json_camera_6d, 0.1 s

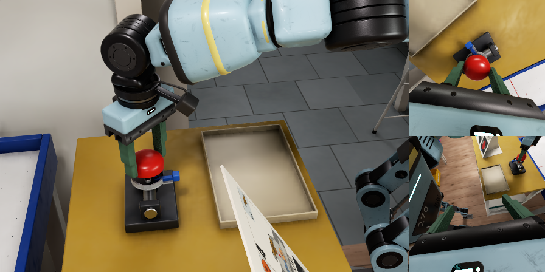R 183 -407 1012, 10 97 -20, -99 8 -11, 110. L -97 38 825, 2 79 61, -62 48 -61, 57. Base. Camera 1488, -1 -79 -61
{"right": {"position": [0.183, -0.407, 1.012], "rotation": [0.089, -0.210, -0.974, -0.991, 0.075, -0.107], "gripper": 0.110}, "left": {"position": [-0.097, 0.038, 0.825], "rotation": [0.781, 0.369, -0.503, -0.624, 0.484, -0.614], "gripper": 0.057}, "base": [0.000, 0.000, 0.000]}

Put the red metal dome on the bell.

{"right": {"position": [0.183, -0.407, 1.012], "rotation": [0.089, -0.210, -0.974, -0.991, 0.075, -0.107], "gripper": 0.110}, "left": {"position": [-0.097, 0.046, 0.832], "rotation": [0.781, 0.370, -0.503, -0.624, 0.484, -0.614], "gripper": 0.047}, "base": [0.000, 0.000, 0.000]}
